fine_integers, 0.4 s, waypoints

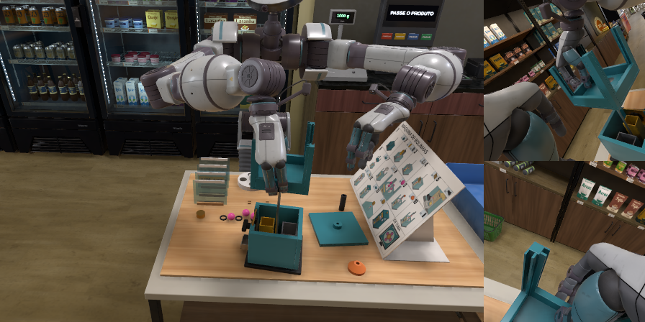R 902 -12 296, -17 19 -97, 97 -11 -19, 4, tips 21 45 153, 32 70 154, 8 70 153. L 824 194 314, 22 -22 -95, -67 68 -31, 24, tips 22 -28 153, 22 -88 154, 9 -55 92. Base. Camera 1608 -92 764, -87 -1 -50, -2 100 1
90182,-1203,29639,-21730,-19015,51,414,2095,4516,15263,3239,6986,15400,847,6952,15345,82400,19352,31401,-11373,27638,-4403,2359,2173,-2759,15338,2229,-8843,15447,888,-5472,9239,0,0,0

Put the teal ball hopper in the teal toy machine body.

90101,-1158,20925,-21681,-18964,87,0,2447,7928,13756,3031,5382,14720,699,5391,14538,82344,19351,31445,-11372,27636,-4404,2326,2184,-2759,15338,2196,-8771,15437,885,-5466,9170,0,2,1
